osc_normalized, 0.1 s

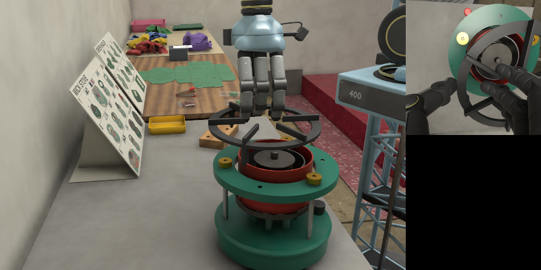R 485 -52 279, 5 10 -99, 46 88 11, 36, tips 0 -38 175, 30 44 179, 0 22 175, -30 44 179. Base. Camera 967 553 540, -46 -79 -39, -86 51 -3

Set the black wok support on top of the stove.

[-0.028, 0.011, -0.054, 0.001, -0.002, 0.019, 0.72, 0.000, 0.000, 0.000, 0.000, 0.000, 0.000, 0.000, 0.000, 0.000, 0.000, 0.000, 0.000, 0.000, 0.000, 0.000]
